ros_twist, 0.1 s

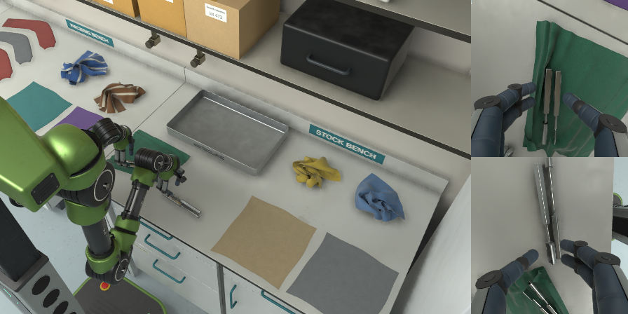R 420 -169 70, 0 1 -100, -99 11 0, 30, tips 0 -24 146, 12 23 147, -12 23 147. L 446 73 53, 0 0 -100, 96 29 0, 38, tips 0 28 146, 12 -27 147, -12 -27 147. Base. Camera -282 -909 1437, 53 35 -77, 54 -84 -1

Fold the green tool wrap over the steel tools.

right_twist: {linear: {x: -0.014, y: -0.065, z: -0.004}, angular: {x: 0.03, y: 0.01, z: -0.08}}
right_gripper: {position: 0.030}
right_thumb: {thumb_x: 0.000, thumb_y: 0.000, thumb_z: 0.000}
right_index: {index_x: 0.000, index_y: 0.000, index_z: 0.000}
right_middle: {middle_x: 0.000, middle_y: 0.000, middle_z: 0.000}
left_twist: {linear: {x: 0.034, y: -0.052, z: -0.033}, angular: {x: 0.03, y: 0.01, z: 0.04}}
left_gripper: {position: 0.038}
left_thumb: {thumb_x: 0.000, thumb_y: 0.000, thumb_z: 0.000}
left_index: {index_x: 0.000, index_y: 0.000, index_z: 0.000}
left_middle: {middle_x: 0.000, middle_y: 0.000, middle_z: 0.000}
cmd_vel: {linear: {x: 0.000, y: 0.000}, angular: {z: 0.00}}
